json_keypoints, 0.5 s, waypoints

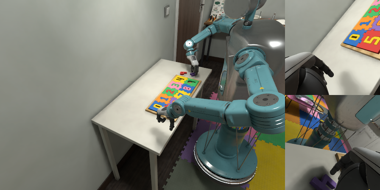R 326 -303 25, -2 2 -100, -52 85 3, 27, tips 15 18 125, 15 76 125, 6 44 74. L 412 379 107, 0 1 -100, -88 48 0, 42, tips 15 -8 124, 15 -86 126, 6 -44 74. Base. Camera 285 982 766, 29 -74 -61, -95 -31 -7
{"right": {"points": [327.6, -305.2, 145.1, 337.9, -322.7, 24.6, 313.5, -282.5, 25.8], "thumb": [15.0, 17.9, 124.6], "index": [15.2, 76.4, 125.2], "middle": [6.3, 43.5, 74.0]}, "left": {"points": [411.8, 378.4, 226.7, 385.2, 394.0, 106.7, 439.3, 364.2, 106.8], "thumb": [14.9, -7.9, 124.4], "index": [14.9, -85.7, 125.8], "middle": [6.1, -43.5, 74.1]}, "base": [0.0, 0.0, 0.000]}

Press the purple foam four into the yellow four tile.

{"right": {"points": [327.5, -305.1, 139.1, 334.9, -317.9, 18.7, 316.3, -287.3, 19.6], "thumb": [15.2, 26.0, 123.9], "index": [15.3, 68.2, 125.2], "middle": [6.3, 43.5, 72.0]}, "left": {"points": [411.8, 378.4, 226.8, 385.1, 394.1, 106.8, 439.3, 364.2, 106.8], "thumb": [14.9, -8.4, 124.4], "index": [14.9, -86.3, 125.8], "middle": [6.1, -43.5, 73.7]}, "base": [0.2, 0.2, 0.000]}
